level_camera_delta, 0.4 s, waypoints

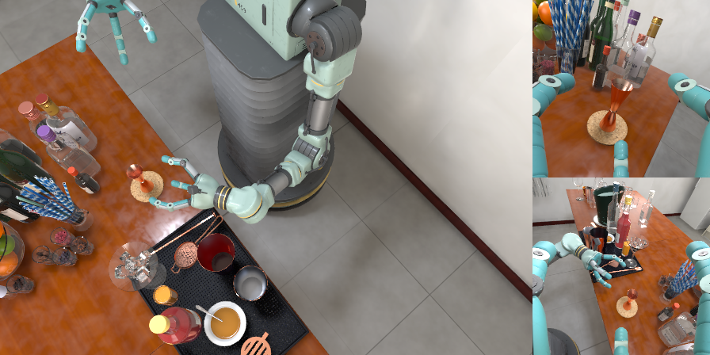R -320 685 576, 21 40 -89, -94 33 -7, 142, tips 0 -82 147, 71 41 147, -71 41 147. L -265 960 368, -95 10 31, 14 -73 67, 109, tips 0 63 147, 54 -31 147, -53 -31 147. Camera 1110, 0 93 37, 100 0 0

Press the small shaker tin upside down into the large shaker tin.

R500500500 L554415458502488495503t500501500i502499500m498499500
